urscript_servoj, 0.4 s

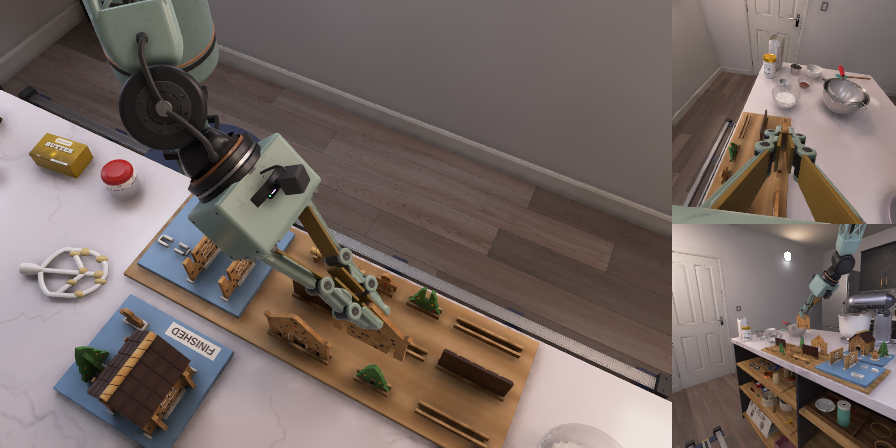R joints -18 45 94 -92 -28 62, 954 475 251, 39 63 -67, 85 -52 1, 7. Torso joints 258. Base. Camera 1246 427 892, -55 2 -84, 4 100 0
servoj([-0.3206, 0.7852, 1.6390, -1.5993, -0.4902, 1.0789])
rq_move(245)
set_torso([0.258])
set_base([0.000, 0.000, 0.0000])

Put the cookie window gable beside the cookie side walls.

servoj([-0.2374, 0.6985, 1.8277, -1.5302, -0.5471, 0.9121])
rq_move(244)
